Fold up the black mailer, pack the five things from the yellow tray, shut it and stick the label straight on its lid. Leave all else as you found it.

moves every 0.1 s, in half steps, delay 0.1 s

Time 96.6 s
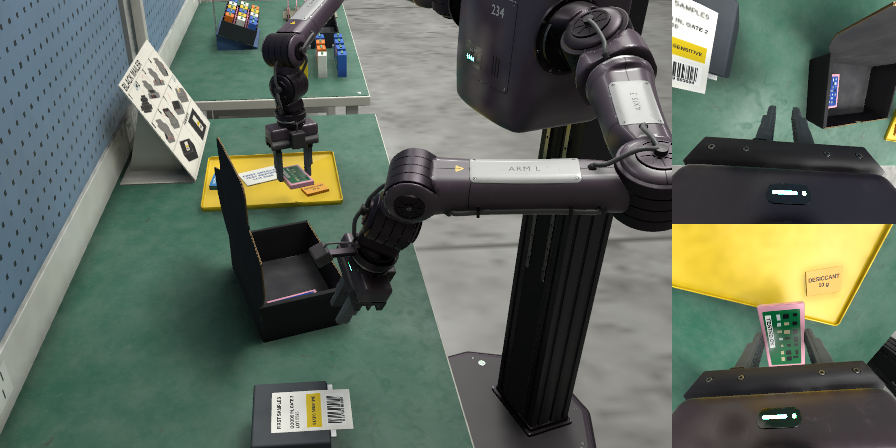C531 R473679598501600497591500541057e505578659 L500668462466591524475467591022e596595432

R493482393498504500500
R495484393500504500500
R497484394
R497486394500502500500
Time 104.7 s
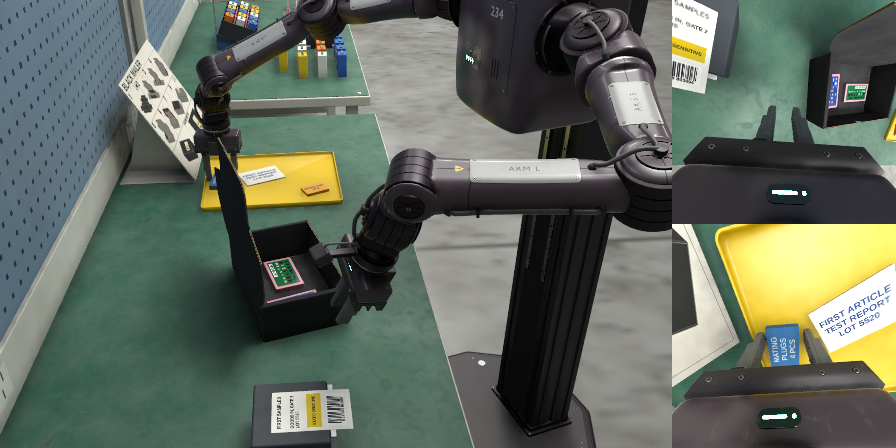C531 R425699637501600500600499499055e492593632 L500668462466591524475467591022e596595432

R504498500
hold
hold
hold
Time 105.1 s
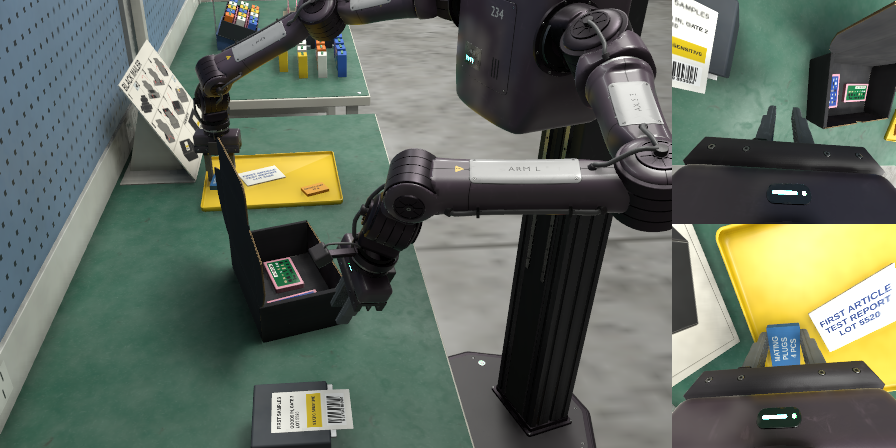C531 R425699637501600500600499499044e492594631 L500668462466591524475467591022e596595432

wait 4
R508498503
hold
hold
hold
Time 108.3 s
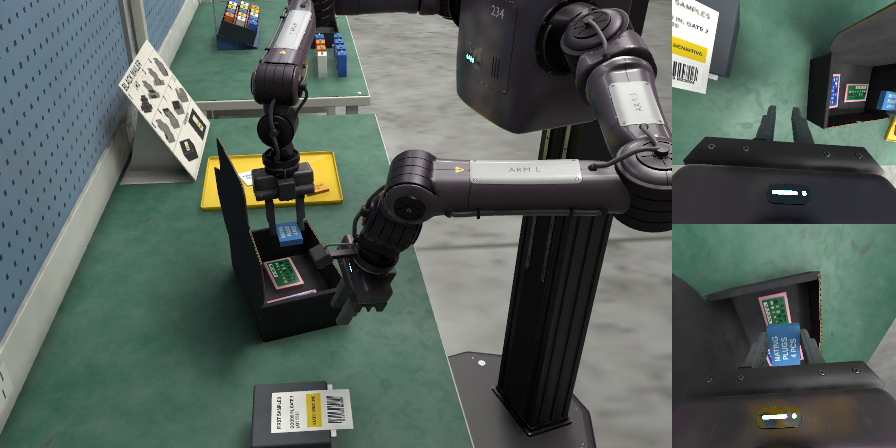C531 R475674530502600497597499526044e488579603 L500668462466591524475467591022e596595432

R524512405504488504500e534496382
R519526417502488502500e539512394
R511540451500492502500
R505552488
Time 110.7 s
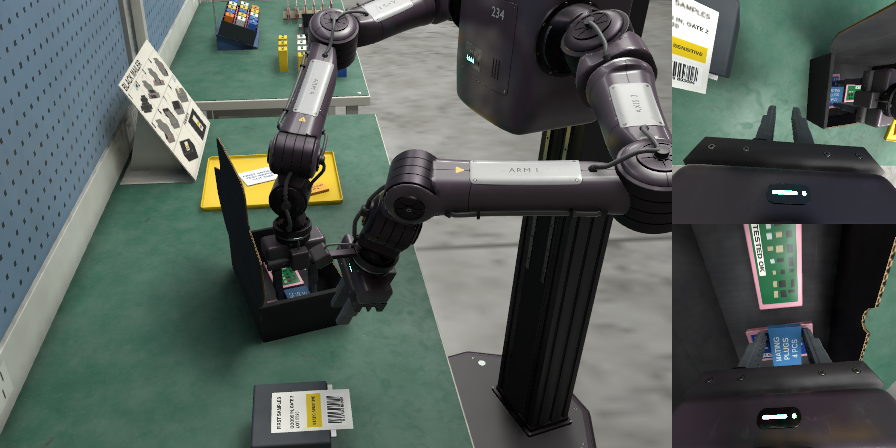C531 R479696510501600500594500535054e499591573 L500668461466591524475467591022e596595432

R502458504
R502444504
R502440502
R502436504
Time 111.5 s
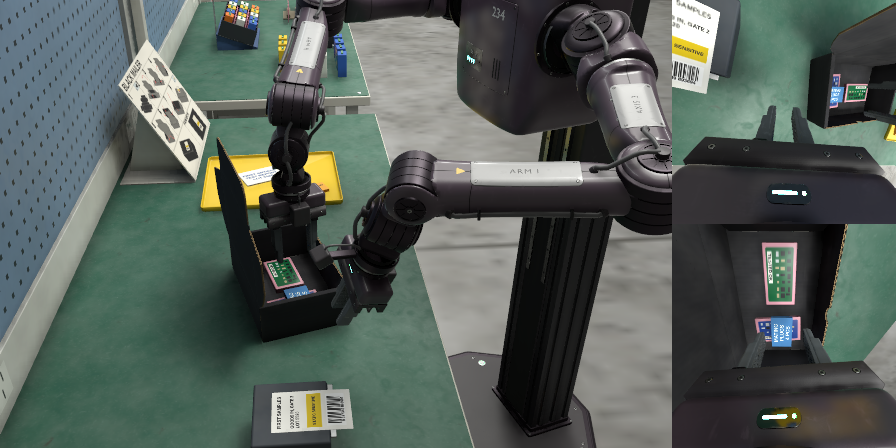C531 R480675516501600499588500547054e493578582 L500668461466591524475466591022e596595432

R494490628496450496500
R490496630494452496500e489474616
R486498629496456498500
R484500627498458500500
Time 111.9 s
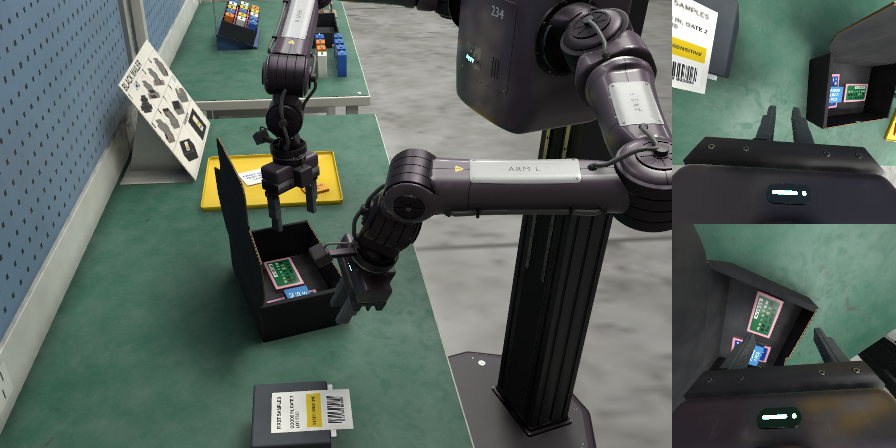C531 R478672543504600496564500577085e487571609 L500668462466591524475467591022e596595432

R482502629498460500500
R478500629498462500500e526482600
R476500629498462500500e531484586
R474502627500462502500e536506590
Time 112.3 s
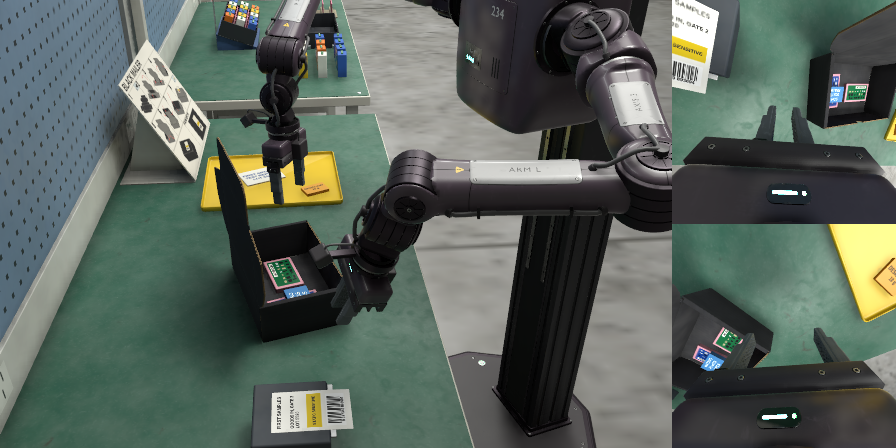C531 R473672572505600496538502593085e491567633 L500668462466591524475467591022e596595432

R472504626500464502500e541518587
R470504626500464502500e545520579
R468502626500462504500
R466504624502462504500e544518559
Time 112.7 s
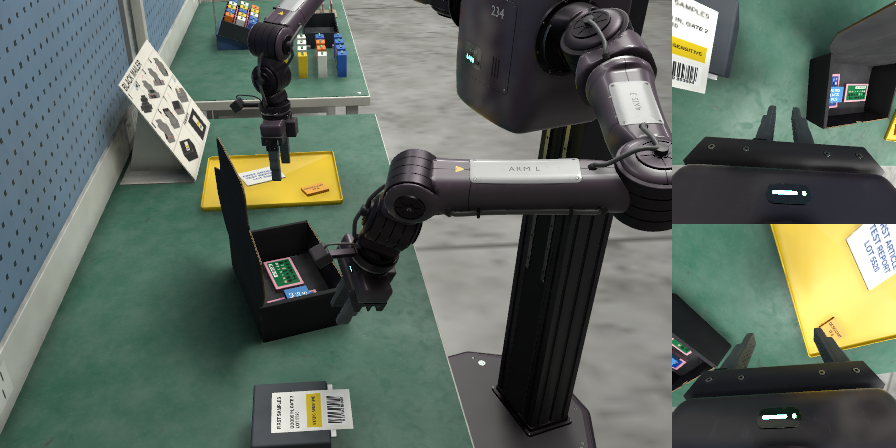C531 R466673600505600496510503599085e501570653 L500668462467591524475467591022e596595432

R464504624502462504500
R466508624502462504500
R464512620504458506500
R465522612504452504500
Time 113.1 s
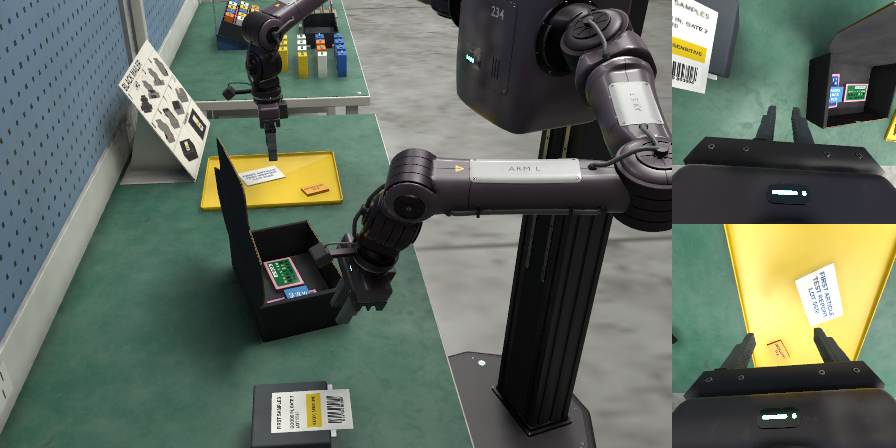C531 R458675628502600498480502598085e512573665 L500668462466591524475467591022e596595432

R468528596502452504500e502516504
R482518555502468504500e502514502
R497506516
hold
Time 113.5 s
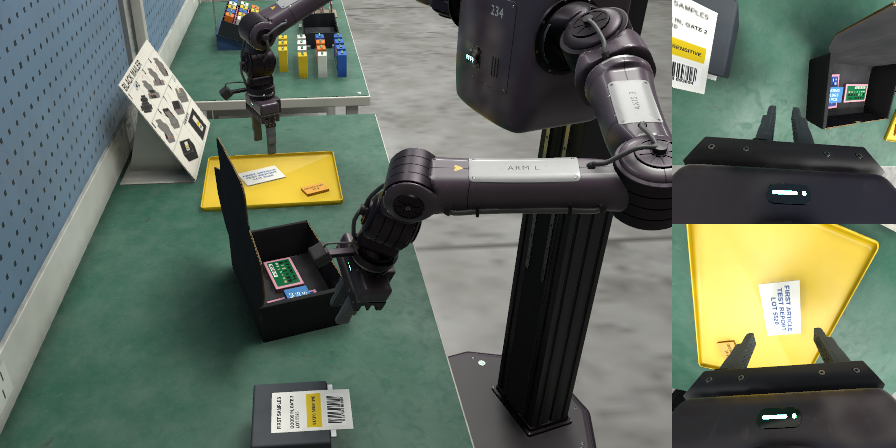C531 R452680645500600500454501589085e514576668 L500668462467591524474467591022e596595432

hold
R504496498
hold
R502512500
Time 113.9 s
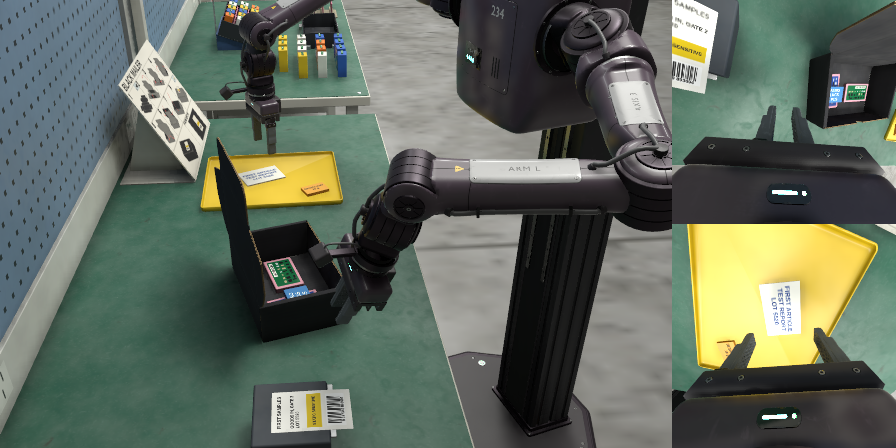C531 R452680645500600500454500589085e514576668 L500668462466591524475467591022e596595432

R504536496
R508550497
R508554497500502500500
R506552496
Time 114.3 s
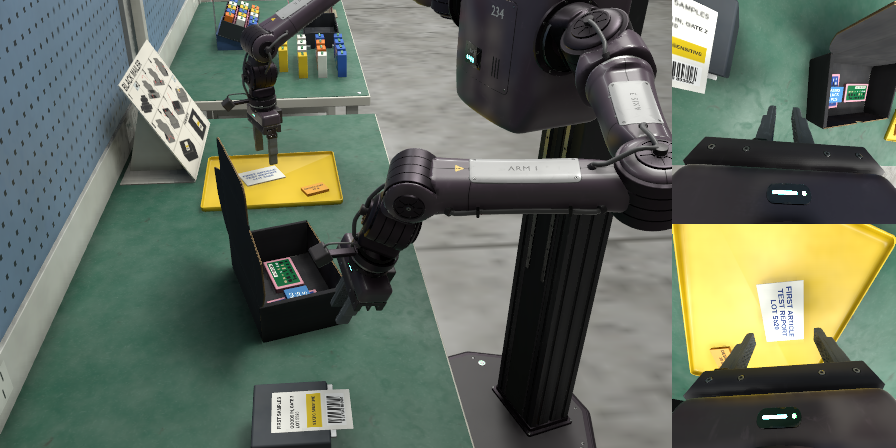C531 R453688644500600500454500589085e512578666 L500668462466591524475467591022e596595432

R504548498
R502538498e487524485
R502526500
R504514500
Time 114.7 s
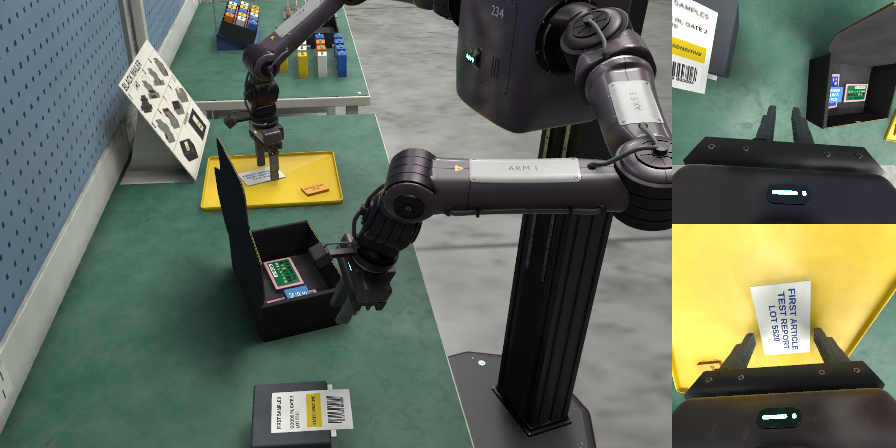C531 R453699644500600500455500589085e509582663 L500668462466591524475467591022e596595432

hold
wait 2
R502498500500500500496
hold
hold
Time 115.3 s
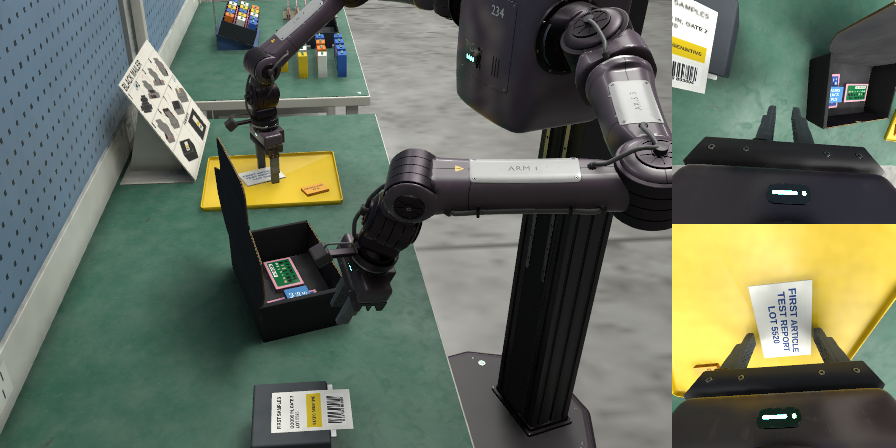C531 R454700644500600500455500589085e509583663 L500668462466591524475467591022e596595432

R502498500500500500496
hold
R502498500500500500496
hold
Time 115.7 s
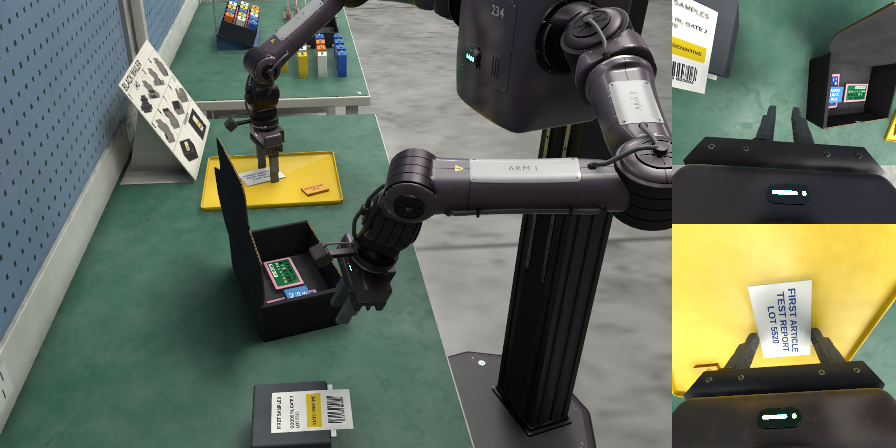C531 R453700644500600500455500589077e509583663 L500668462466591524475467591022e596595432

R502498500500500500496
hold
hold
hold
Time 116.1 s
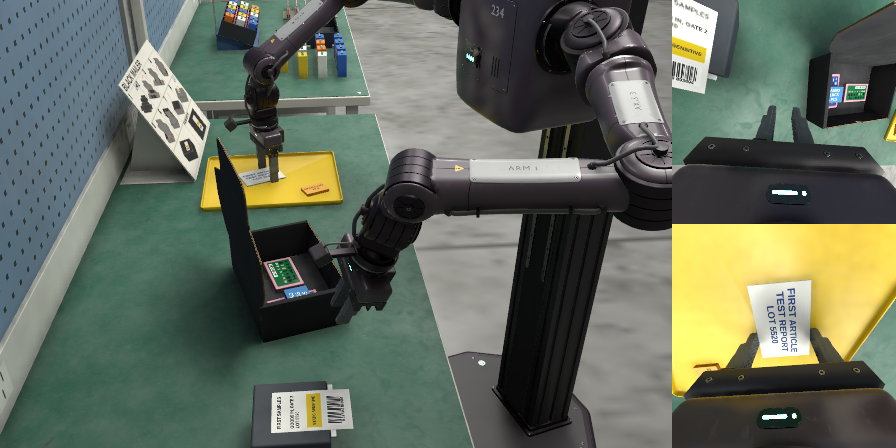C531 R453700644500600500455500589074e509583662 L500668462466591524475467591022e596595432

hold
hold
hold
R502498496
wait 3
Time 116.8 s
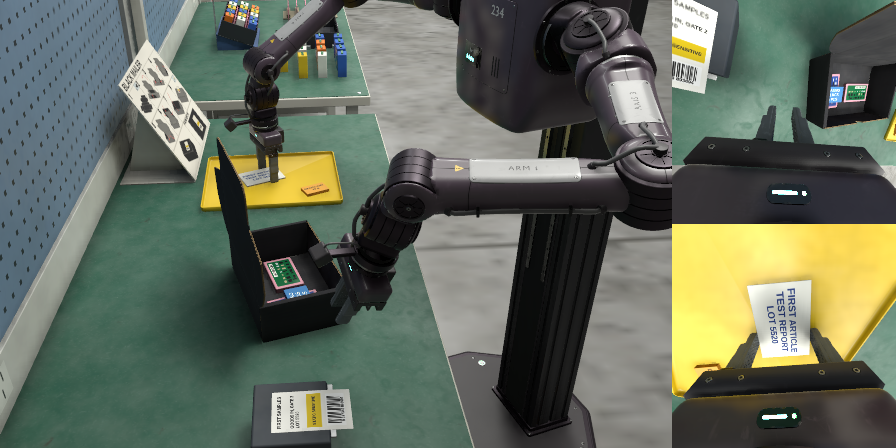C531 R453700643500600500455500589074e509583662 L500668462466591524475467591022e596595432

R502482500
R504462494
R512444467
R520436437
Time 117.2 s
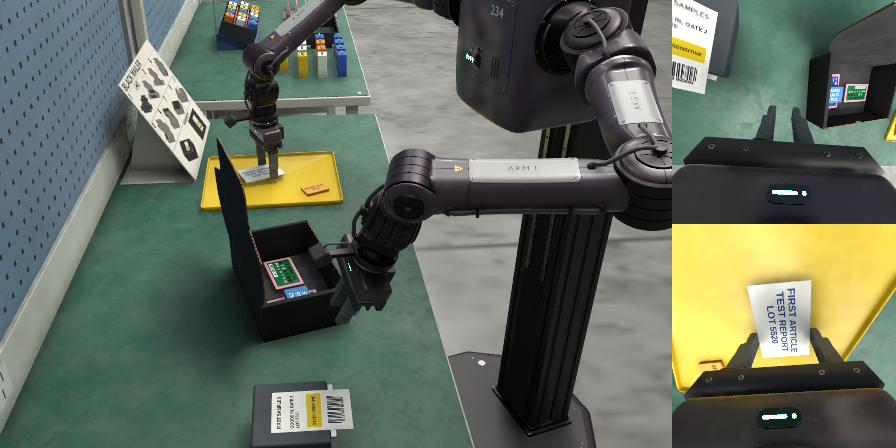C531 R453696643500600500455500589074e510582664 L500668462467591524475467591022e596595432

R525446415502500498500
R528460406
R526470399500498496500
R528476400
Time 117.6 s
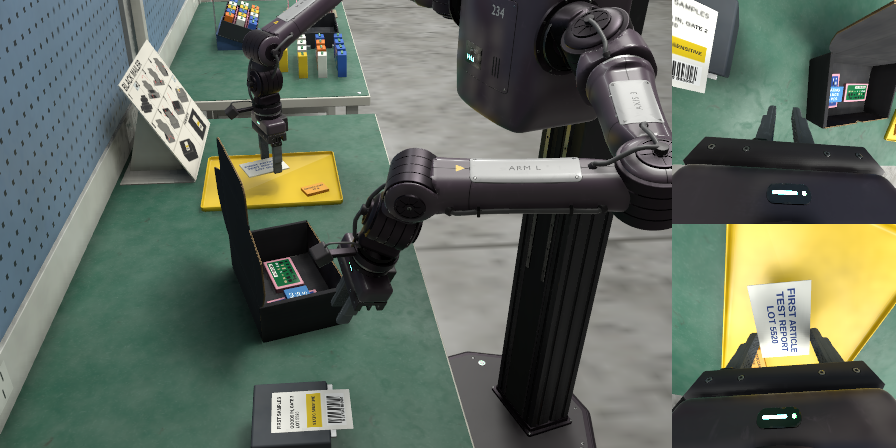C531 R458684626501600501455499589074e510579664 L500668462466591524475467591022e596595432

R529480398e459490455
R529480398500498498500e457492447
R527480397e456498441
R529484398
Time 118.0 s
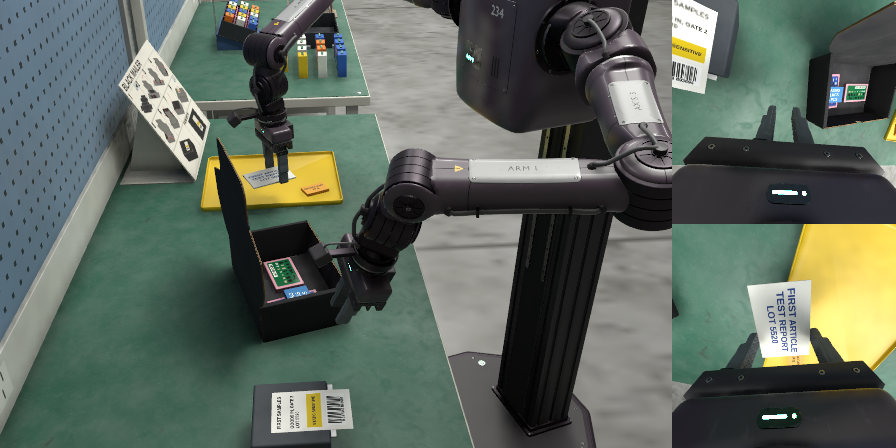C531 R464680603502600501453500589074e502577655 L500668462466591524475467591022e596595432

R527484397500502500500
R525486397
R523486395
R525488397500502498500e468498412
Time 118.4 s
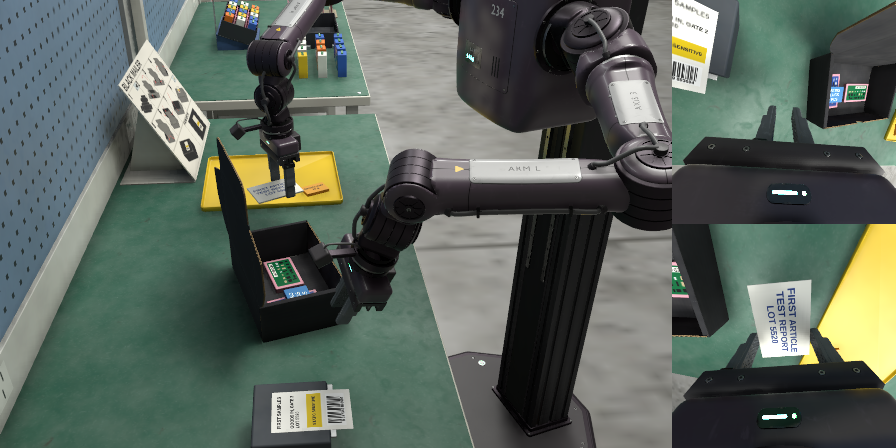C531 R469676579503600502454500589074e494578641 L500668462466591524475467591022e596595432

R523488397500504500500e472484406
R521488397498506502500e478486404
R521490395498508502500 Le494502502
R518498399498508502500e492510405
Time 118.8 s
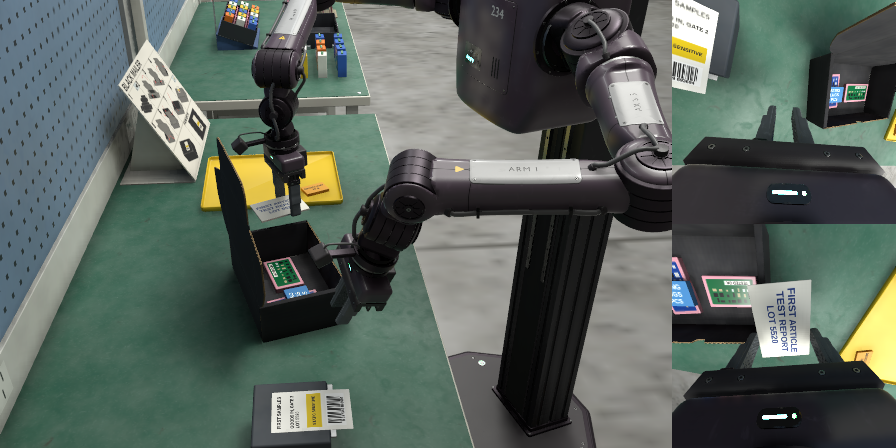C531 R474674555503600501457500590074e488576621 L500668461466591524475467591022e596594432

R512512405498510504500
R505526416498512506500
R507546454498508504500
R503554488
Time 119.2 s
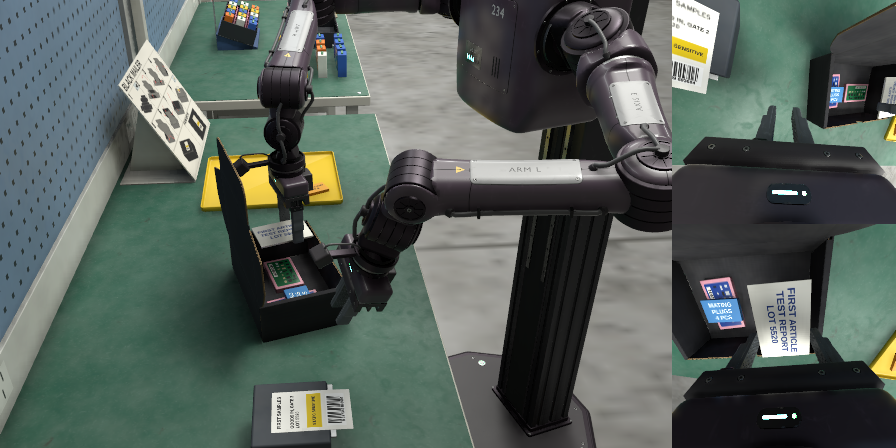C531 R477677534501600501464500593074e488579601 L500668461466591524475467591022e596595432

R500560504
R500558506500500500500
R502548504
R502536502
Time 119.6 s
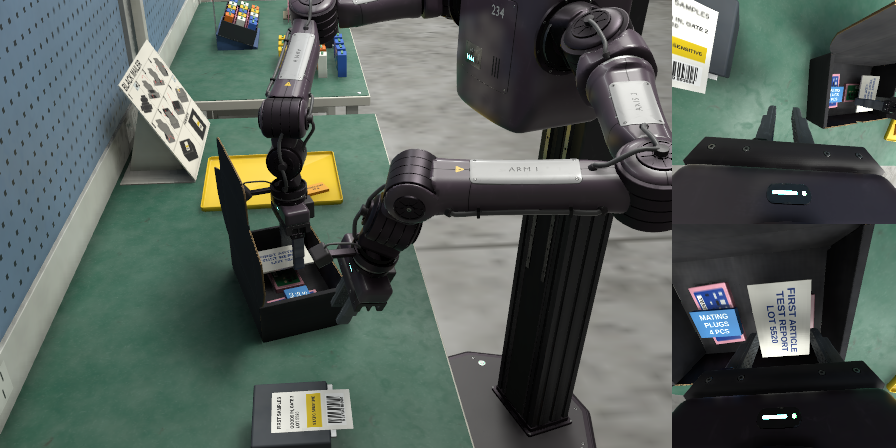C531 R477690532501600500465500594074e489587597 L500668462466591524475467591022e596595432

R502524504
R502514502500500500510
R502506504
hold
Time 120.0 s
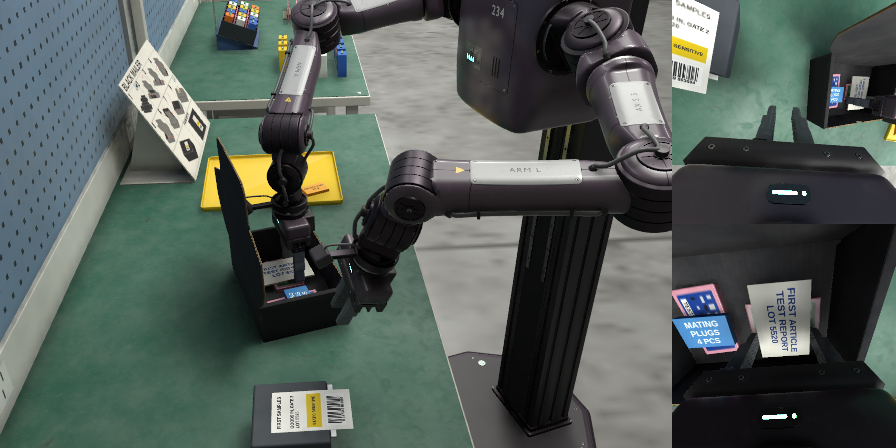C531 R477696532501600500465500594074e490590595 L500668461466591524475467591022e596595432

hold
hold
hold
hold
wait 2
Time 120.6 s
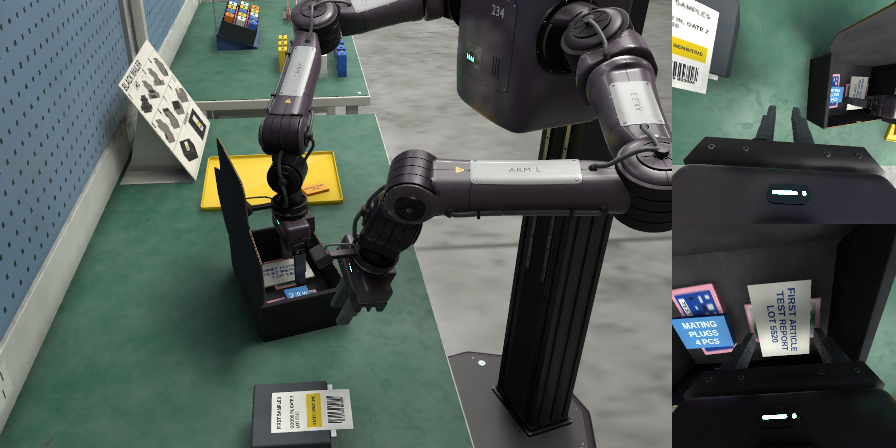C531 R477697532501600500465500594084e490591595 L500668461466591524475467591022e596595432

hold
R500498504
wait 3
R502480504
R502460504
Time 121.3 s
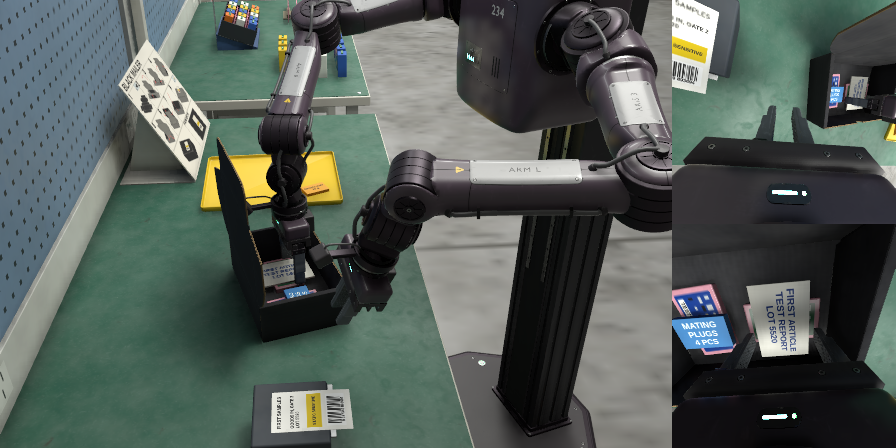C531 R476696532501600500465500594084e490590595 L500668461466591524475467591022e596595432

R502444502
R502436502
R502434502
R503438510498500500496
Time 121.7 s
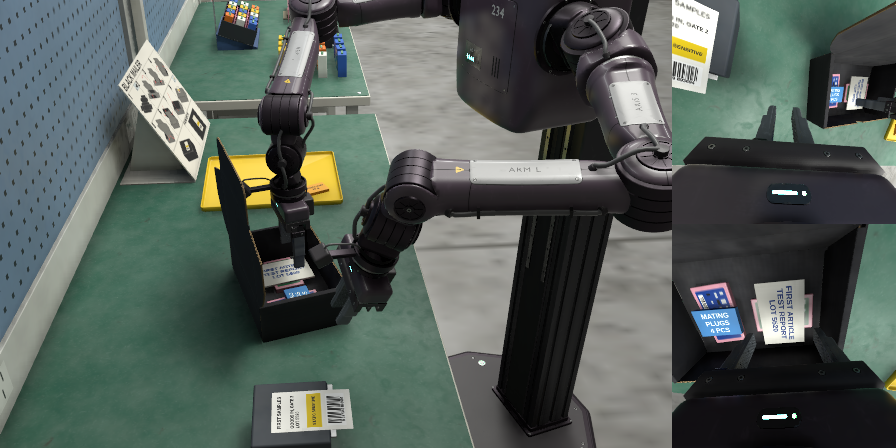C531 R476685532500600500465500594084e489584598 L500668462466591524475467591022e596595432

R507452551496498498500e492470560
R514468595492494495500e493474606
R517482617492494495496e506482625
R516490621492494497500
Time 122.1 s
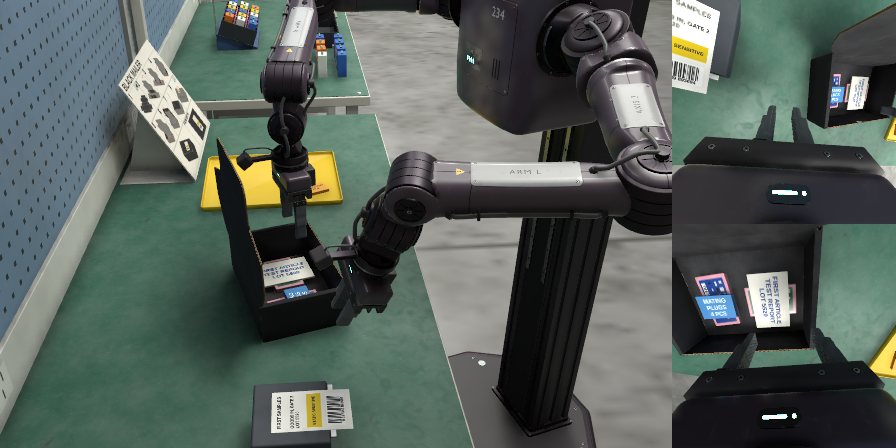C531 R478674543502600497463503593080e487578613 L500668461467591524475467591022e596595432

R517494617494494498496
R515496615496494498500
R515498617498496498496
R514500619500496500500
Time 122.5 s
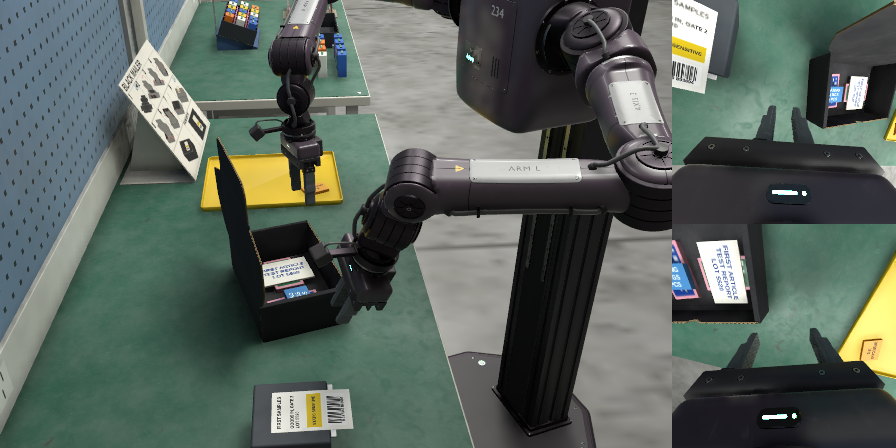C531 R481673569503600492459508591073e494576641 L500668462466591524475467591022e596595432

R512500619502496500496
R512502621504496500500
R512506619506494502496
R512510619508494505500
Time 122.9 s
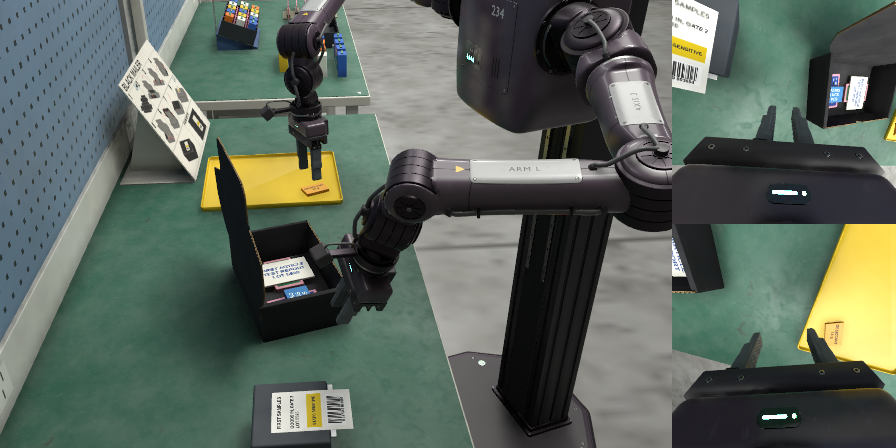C531 R484673596503600493457508590065e509576663 L500668462466591524475467591022e596595432

R511522615508496505497
R510534601508496503500
R506524561508496503500
hold
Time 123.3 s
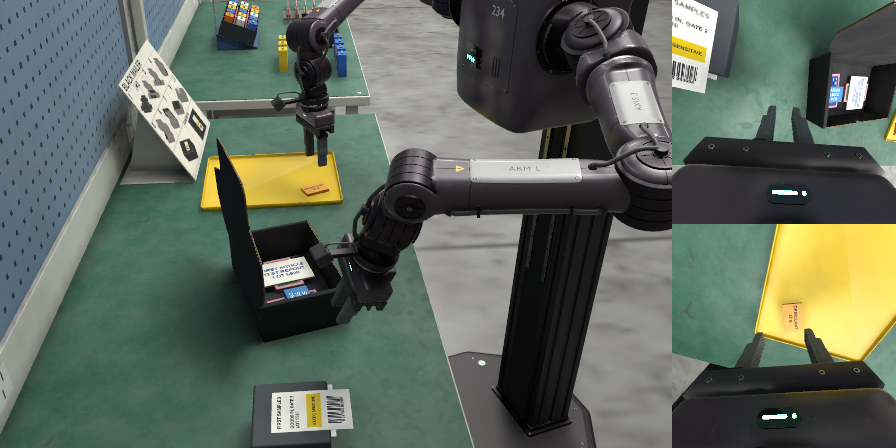C531 R486678621501600498453502588058e526578676 L500668462466591524475467591022e596595432

hold
hold
hold
hold
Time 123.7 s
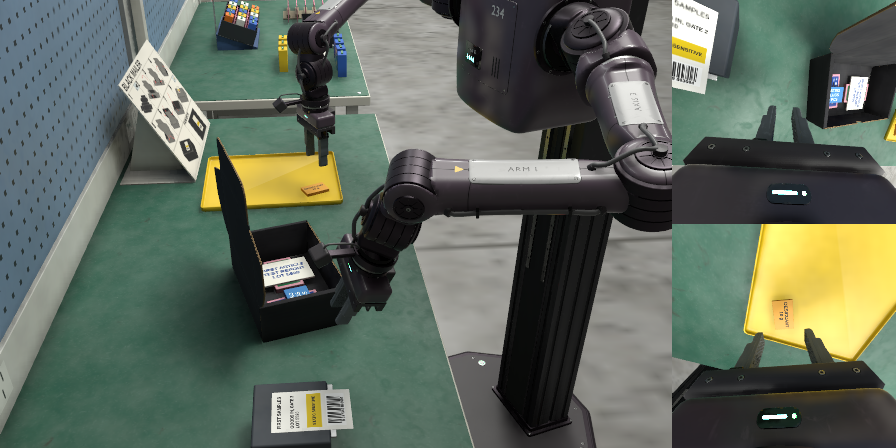C531 R486679623500600500452500588058e527579676 L500668462467591524475467591022e596595432

hold
R502498498
hold
hold
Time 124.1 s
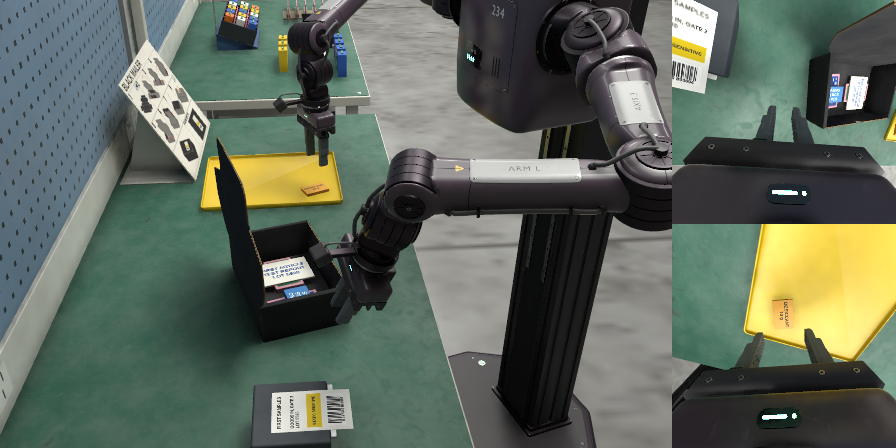C531 R486679623500600500452500588058e526579676 L500668462466591524475467591022e596595432

hold
R504524500
R504550500498502500500
R504558502
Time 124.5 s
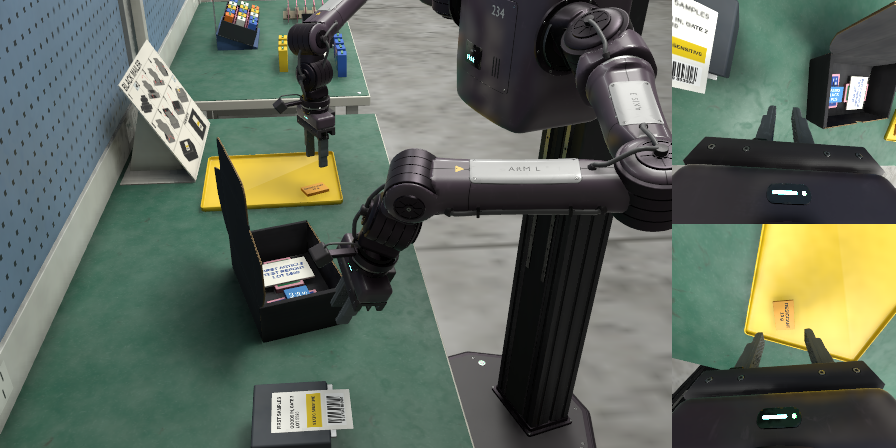C531 R486681623500600500452500588058e526579676 L500668462466591524475467591022e596595432

R504554502500502500500e473506484
R502550502
R500544500
R504534500
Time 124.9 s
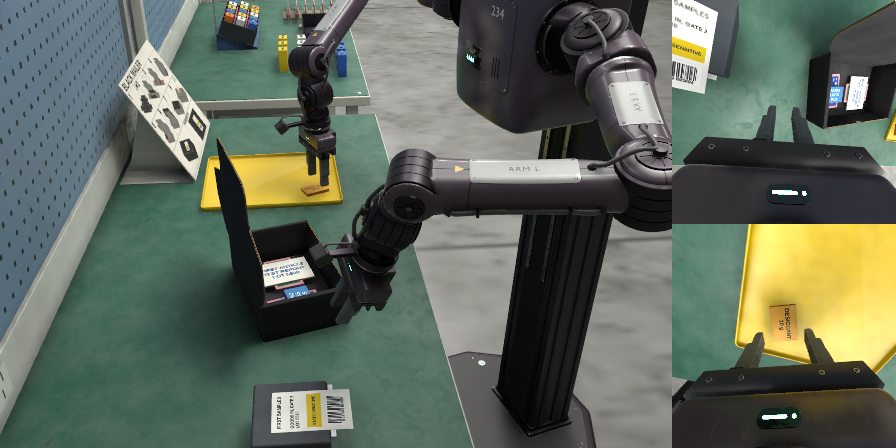C531 R486694623501600500453500588058e521580672 L500668462467591524475467591022e596595432

R502520500
R502508500
hold
hold
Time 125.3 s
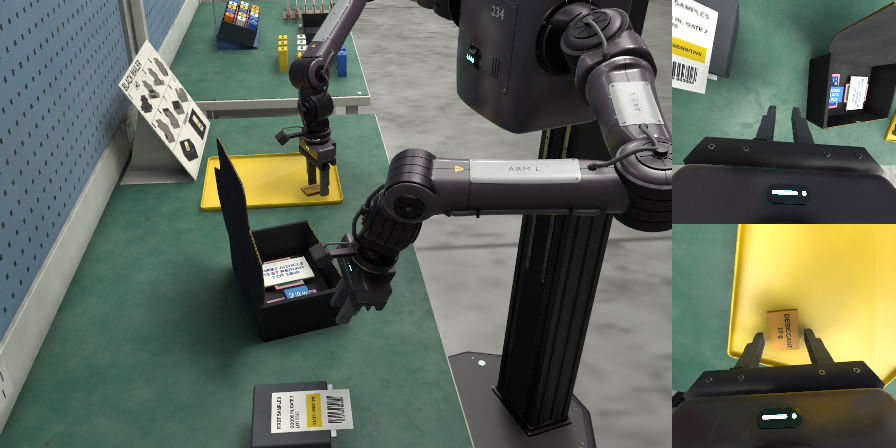C531 R487699623501600500453500588058e518582671 L500668462466591524475467591022e596595432

R502498500500500500471
hold
hold
hold
hold
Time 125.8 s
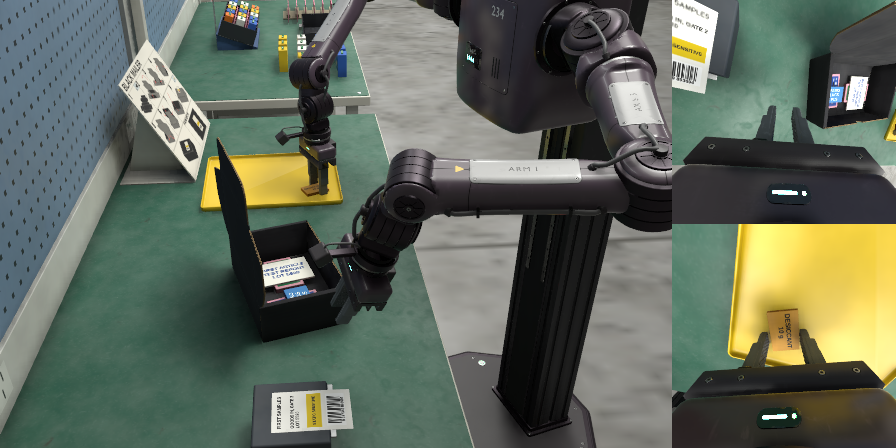C531 R487699623501600500453500588040e518582671 L500668462466591524475467591022e596595432

hold
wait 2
R502482500
R500462496
R496446468500504500500
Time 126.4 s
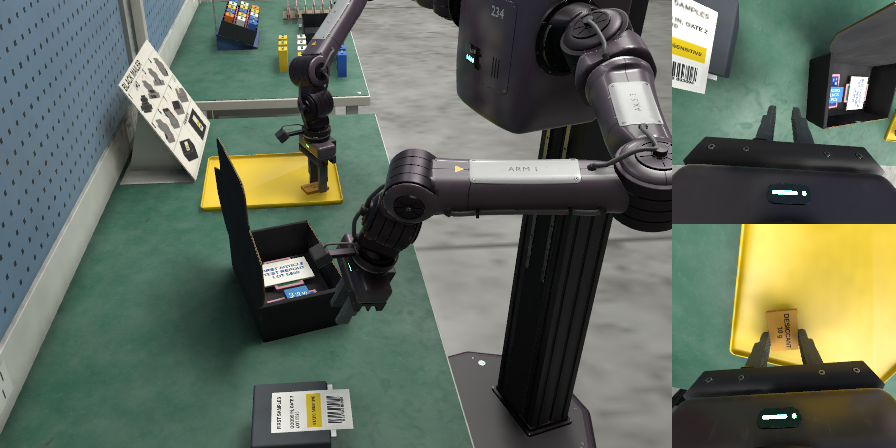C531 R486697623501600500453500588039e519581671 L500668462467591524475467591022e596595432

R492438435498506500500
R488446413498506500500
R484458401500504500500
R487468397500504500500
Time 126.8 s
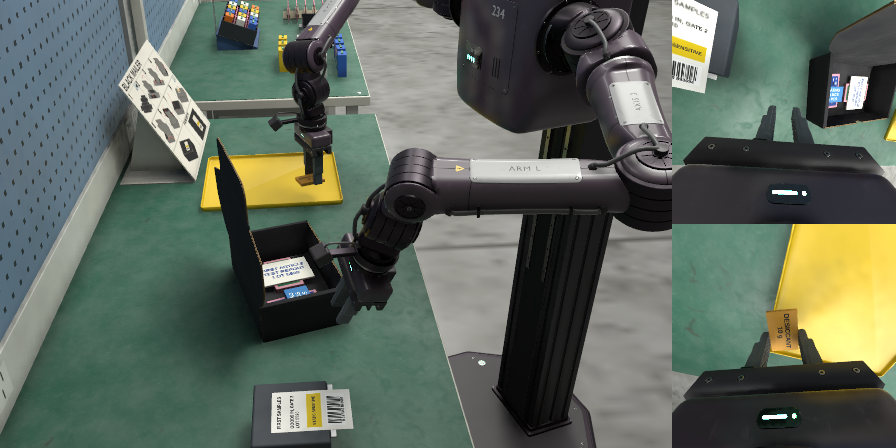C531 R484685608500600499457501590039e515580668 L500668462466591524475467591022e596595432

R487472395
R489474395498504500500
R491476395498504500500
R491478395500504500500
